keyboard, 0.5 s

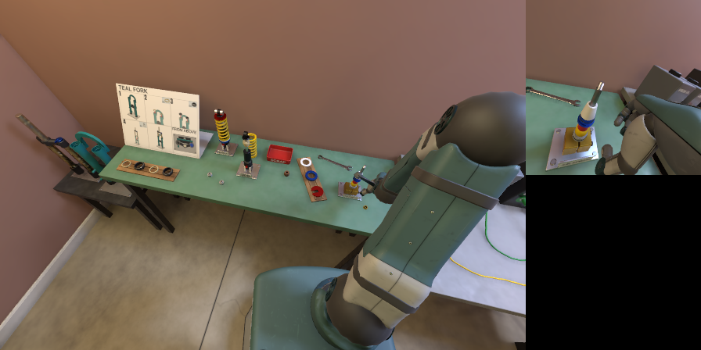R 415 696 459, -12 96 26, 78 -7 62, 24, tips 16 19 108, 17 71 108, 6 43 74. Base. Camera 798, 0 80 60, 100 0 0

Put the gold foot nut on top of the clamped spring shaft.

> d17 f53 s24 k8 q10 l8 x6 index 0 -2 0
